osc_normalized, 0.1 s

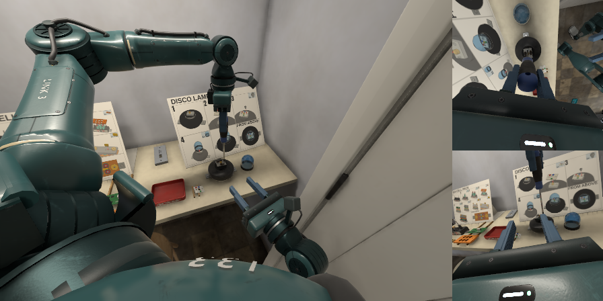R 344 154 140, 41 91 0, 91 -41 0, 50. L 463 296 235, 0 0 -100, -87 -50 0, 33. Base. Head 33 40. Camera 100 46 494, 64 42 -64, 55 -83 0

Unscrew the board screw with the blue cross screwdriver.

[0.000, 0.000, 0.000, 0.000, 0.000, 0.000, 0.09, 0.000, 0.000, 0.019, -0.001, 0.003, -0.061, 1.00, 0.000, 0.000, 0.000, 0.000, 0.000]
